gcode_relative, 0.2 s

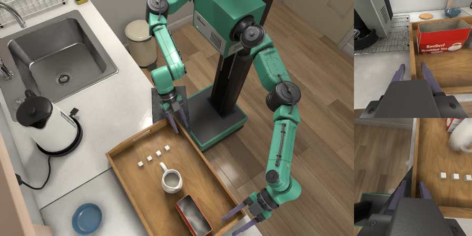R 450 270 41, -1 56 -83, 100 0 -1, 36. L 510 666 36, 82 -1 -58, 0 -100 2, 44. Camera 699 625 935, -26 -39 -88, -84 55 0

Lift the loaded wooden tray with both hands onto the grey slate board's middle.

T1 G91 G1 X0.0 Y0.0 Z0.0 A0.0 B0.0 C0.0 S7.5
T2 G91 G1 X0.6 Y0.2 Z0.3 A0.0 B0.0 C0.0 S6.6
